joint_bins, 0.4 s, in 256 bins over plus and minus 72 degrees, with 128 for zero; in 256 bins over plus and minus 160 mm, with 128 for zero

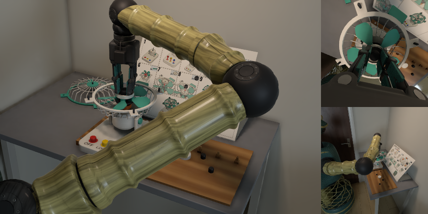R joints 129 51 71 112 -63 -93 -125, 639 -225 999, 0 0 -100, 3 -100 0, 25. Torso joints 430. Camera -397 -619 1543, 84 22 -49, 28 -96 4

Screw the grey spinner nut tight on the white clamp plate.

136 126 118 128 132 133 206 37 128
